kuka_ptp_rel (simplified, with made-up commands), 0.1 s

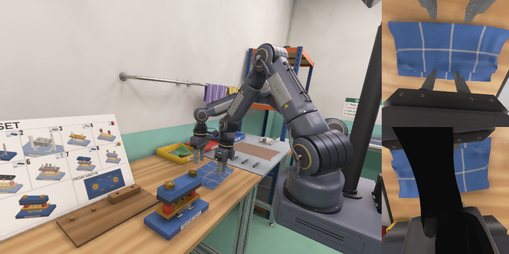R joints -20 69 13 61 -31 67 -142, 543 57 54, -7 0 -100, -9 100 0, 44. L joints -40 52 -23 107 -2 30 31, 423 45 30, 3 0 -100, 9 -100 0, 44. Torso joints 512. Base. Camera 45 832 406, 58 -79 -20, -79 -60 9

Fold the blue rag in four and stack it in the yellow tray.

R: PTP_REL {A1 0.16, A2 0.09, A3 -0.23, A4 1.40, A5 -0.45, A6 -1.85, A7 0.63}
L: PTP_REL {A1 0.14, A2 0.32, A3 0.07, A4 0.16, A5 0.03, A6 -0.49, A7 -0.02}
